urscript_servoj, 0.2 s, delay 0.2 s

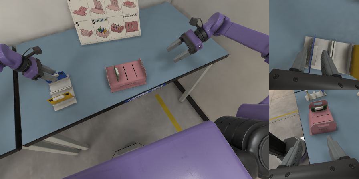R joints 117 80 51 89 125 90 -121, 480 -352 158, 4 82 -57, 100 -5 0, 64. L joints 89 46 80 71 93 77 -88, 623 238 74, 9 -42 -90, -99 -11 -5, 38. Torso joints 734. Base. Head -20 60. Camera 113 -23 613, 47 -17 -87, -34 -94 0
servoj([2.0421, 1.4020, 0.8902, 1.5452, 2.1796, 1.5721, -2.1202]) # right
rq_move(81) # right
servoj([1.5512, 0.8052, 1.4025, 1.2380, 1.6202, 1.3507, -1.5362]) # left
rq_move(153) # left
set_torso([0.734])
set_base([0.000, 0.000, 0.0000])
set_head([-0.3488, 1.0517])

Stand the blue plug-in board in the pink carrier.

servoj([2.0459, 1.4028, 0.8921, 1.5457, 2.1769, 1.5763, -2.1169]) # right
servoj([1.5491, 0.8061, 1.4055, 1.2388, 1.6174, 1.3514, -1.5354]) # left
rq_move(255) # left
set_torso([0.733])
